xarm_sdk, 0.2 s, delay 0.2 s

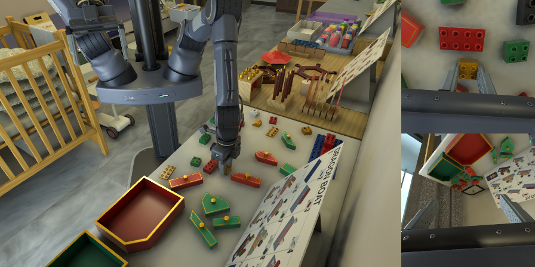R 494 -52 437, 63 12 -77, -19 98 0, 110. L 524 275 20, -1 0 -100, -75 66 0, 30. Base. Camera 1154 158 692, -78 4 -63, 8 100 -3
right.set_servo_cartesian([493.7, -52.4, 436.9, -179.9, 39.6, -168.9])
right.set_gripper_position(850)
left.set_servo_cartesian([524.2, 274.9, 19.9, 179.7, -0.2, -131.4])
left.set_gripper_position(235)
base.move(0.0, 0.0, 0.0)

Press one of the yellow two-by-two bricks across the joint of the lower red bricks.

left.set_servo_cartesian([524.0, 281.5, 70.0, 179.7, -0.2, -135.8])
left.set_gripper_position(3)
base.move(0.1, 0.0, 0.0)
